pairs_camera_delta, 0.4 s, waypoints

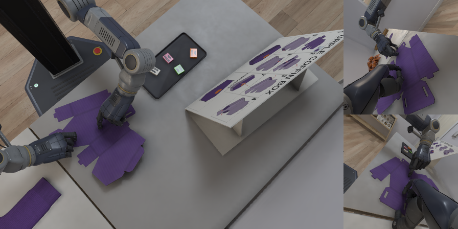R -342 101 924, 6 23 97, 86 -50 6, 29, tips 16 16 107, 16 77 107, 6 43 74, -10 40 66, -21 39 60. L -170 14 938, 8 51 86, 80 -55 26, 0, tips 33 -78 95, 29 -109 122, 5 -40 64, -10 -38 59, -22 -37 55. Base. Camera 916, 0 -26 -97

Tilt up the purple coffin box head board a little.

R: position x=+6 y=-4 z=-2 rotation rx=+0.5 ry=-0.1 rz=-0.2 grip=-1 thumb thumb_x=+1 thumb_y=+1 thumb_z=+0 index index_x=+0 index_y=+0 index_z=+0 middle middle_x=-1 middle_y=+0 middle_z=-1 ring ring_x=+0 ring_y=-1 ring_z=+0 little little_x=+1 little_y=+0 little_z=-1 | L: position x=+5 y=-1 z=+13 rotation rx=+2.6 ry=+2.4 rz=-0.8 thumb thumb_x=+0 thumb_y=+0 thumb_z=+0 index index_x=-1 index_y=+29 index_z=+5 middle middle_x=+0 middle_y=+0 middle_z=+1 ring ring_x=+0 ring_y=+0 ring_z=+0 little little_x=+1 little_y=+0 little_z=+1 | base forward=+0 left=+0 turn_left=+0.0
